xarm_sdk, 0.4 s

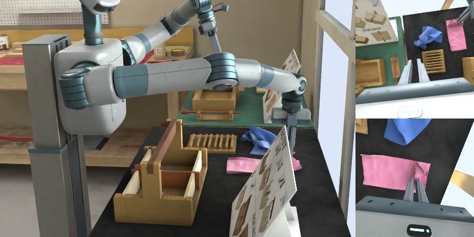R 722 43 874, -4 0 -100, 100 4 -4, 8. L 463 402 1143, 31 -1 -95, 2 -100 1, 18. Base. Camera 597 -1639 1559, -15 94 -31, 99 15 -3
right.set_servo_cartesian([722.1, 42.7, 873.6, -177.8, 0.0, 92.2])
right.set_gripper_position(54)
left.set_servo_cartesian([463.1, 402.1, 1143.0, 179.2, -17.8, 1.5])
left.set_gripper_position(119)
base.move(0.0, 0.0, 0.0)

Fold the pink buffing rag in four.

right.set_servo_cartesian([746.9, 43.3, 845.6, -176.1, 0.3, 92.2])
right.set_gripper_position(154)
left.set_servo_cartesian([462.6, 401.9, 1143.3, 179.2, -17.8, 1.5])
base.move(-0.1, 0.0, 0.0)
